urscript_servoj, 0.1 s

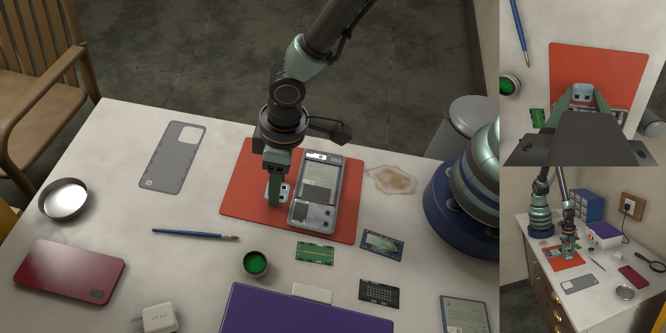R joints 37 28 126 25 7, 266 -203 15, 0 0 -100, -70 -71 0, 40. Camera 504 103 582, -31 -52 -80, -86 51 0
servoj([0.6521, 0.4947, 2.2069, 0.4365, 0.1280])
rq_move(127)

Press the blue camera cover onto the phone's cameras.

servoj([0.6491, 0.4883, 2.2126, 0.4369, 0.1307])
rq_move(136)
